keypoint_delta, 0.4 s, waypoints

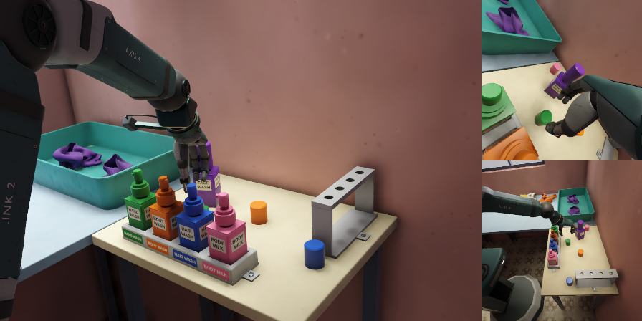R -125 363 860, -2 100 -7, 28 7 96, 53, tips 16 13 124, 24 81 125, 7 81 125. Base. Camera 1269, -3 35 93, 100 7 0

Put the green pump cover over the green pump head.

R507547500497499495501500503t500500500i500500500m500500500 B500500500
